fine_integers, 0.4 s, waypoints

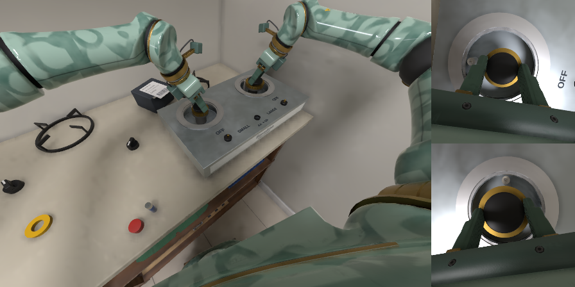R 625 -387 109, 35 21 -91, 50 -86 -1, 56. L 552 -125 111, 10 -39 -92, -96 -27 1, 44. Base. Camera 175 -28 410, 55 -23 -80, -38 -93 0
62528,-38655,10925,-28631,-7706,-6014,5649,55228,-12547,11065,22715,-17203,4637,4443,0,0,0

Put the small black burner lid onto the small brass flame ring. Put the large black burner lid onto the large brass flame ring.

62592,-38671,10853,-28631,-7684,-5982,7149,55290,-12555,11001,22712,-17195,4628,5943,20,3,-5
